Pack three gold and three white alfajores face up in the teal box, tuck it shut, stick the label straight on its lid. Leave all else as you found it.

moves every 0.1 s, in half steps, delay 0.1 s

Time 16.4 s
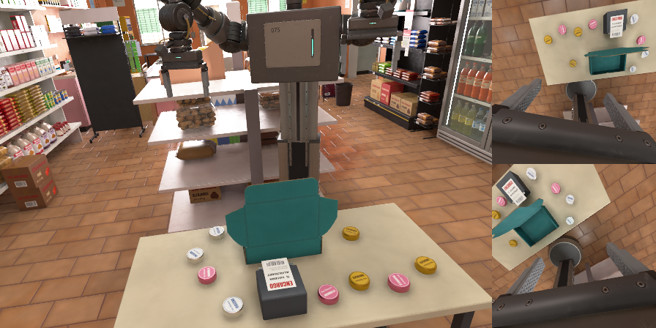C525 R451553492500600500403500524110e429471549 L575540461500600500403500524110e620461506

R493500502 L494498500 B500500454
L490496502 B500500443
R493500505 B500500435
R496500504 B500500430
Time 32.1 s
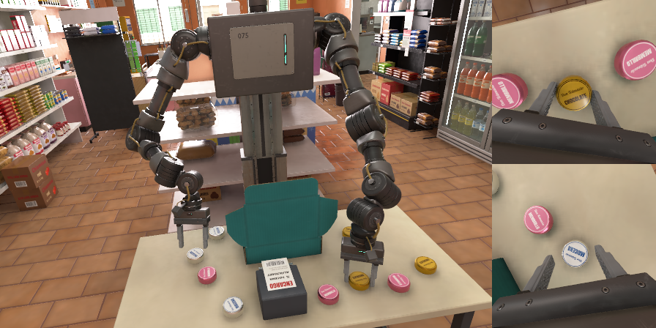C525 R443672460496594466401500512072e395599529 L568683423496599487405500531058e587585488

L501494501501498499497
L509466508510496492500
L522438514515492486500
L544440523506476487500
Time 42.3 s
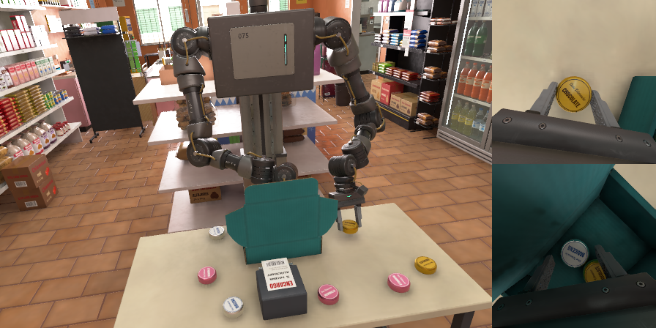C525 R515669465486596474410499544072e454609513 L576674477508594467403500475058e615607558

R406450494503474506500 L463478491501450501500
R385474490499474507500e430514550 L451470486500452500500
R378484492499474507500e431512556 L432452479501460499500
R379486491499476507500 L417440476501472501500
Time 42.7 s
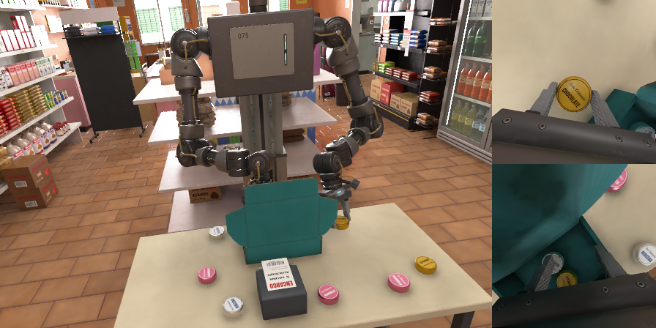C525 R495659464489596473404496526072e442612523 L567668475519594472418499443058e610609549

R379484488497476506500 L407436475501484501500
R381482479494478503500 L402456477500490500500
R388482466493480502500 L398486476499492499500
R398482446489484498500 L410510478500492497500
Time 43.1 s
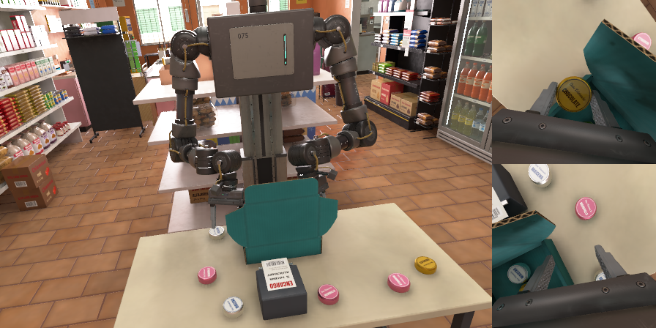C525 R469655460491595469401494509072e430614536 L546657470522594475426499433058e598610533

R412484424483488492500 L431522484500492497500
R443490405482488490500 L459520492
R477500391485484489500e501492433 L481510497
R515514387493478493500
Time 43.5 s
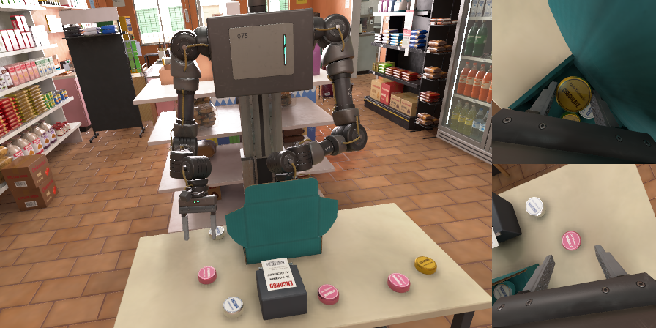C525 R453653443501591458400500499072e431614539 L533661467525594476429501429058e585609523

R544526392500470497500
R566534406504466501500
R578536414507466504500
R581540419509466505500
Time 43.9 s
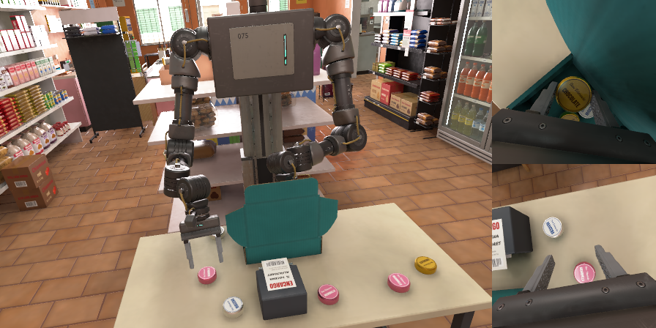C525 R462660421511591460403501477072e431610517 L533661467524594476429500430058e584609523

R581540425509466505500
R564542441509472505500
R541544464504482504500
R518536484501492501500
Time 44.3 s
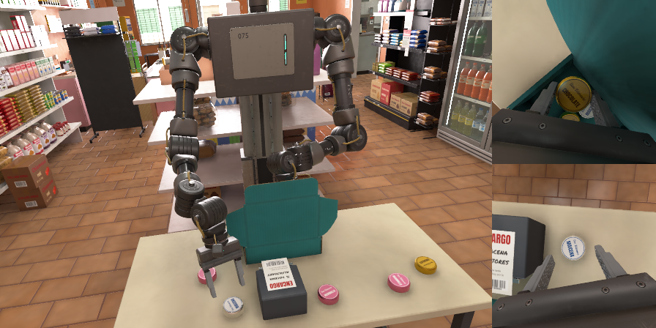C525 R476669407516594469410500456072e440598493 L533661467524594476429500430058e585609523

hold
R500502500
hold
hold
